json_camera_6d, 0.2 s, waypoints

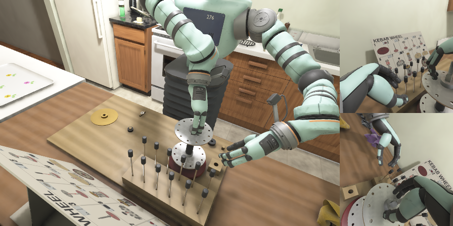R 76 35 526, -7 77 64, -9 63 -77, 39, tips 12 14 105, 18 66 105, 3 65 106. L 145 100 460, -57 33 75, 64 -39 66, 27, tips 13 -19 105, 18 -60 105, 3 -58 105. Base. Camera 541, 7 -78 -62
{"right": {"position": [0.076, 0.035, 0.526], "rotation": [0.993, 0.115, -0.028, -0.094, 0.630, -0.771], "gripper": 0.039, "thumb": [0.012, 0.014, 0.105], "index": [0.018, 0.066, 0.105], "middle": [0.003, 0.065, 0.106]}, "left": {"position": [0.145, 0.100, 0.460], "rotation": [-0.513, -0.859, -0.014, 0.639, -0.392, 0.662], "gripper": 0.027, "thumb": [0.013, -0.019, 0.105], "index": [0.018, -0.060, 0.105], "middle": [0.003, -0.058, 0.105]}, "base": [0.000, 0.000, 0.000]}

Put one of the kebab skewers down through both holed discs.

{"right": {"position": [0.068, 0.019, 0.513], "rotation": [0.991, 0.060, -0.116, -0.128, 0.625, -0.770], "gripper": 0.042, "thumb": [0.012, 0.012, 0.105], "index": [0.018, 0.066, 0.105], "middle": [0.003, 0.066, 0.105]}, "left": {"position": [0.126, 0.091, 0.453], "rotation": [-0.546, -0.827, 0.136, 0.690, -0.352, 0.633], "gripper": 0.023, "thumb": [0.013, -0.022, 0.105], "index": [0.018, -0.057, 0.105], "middle": [0.003, -0.056, 0.105]}, "base": [0.000, 0.000, 0.000]}
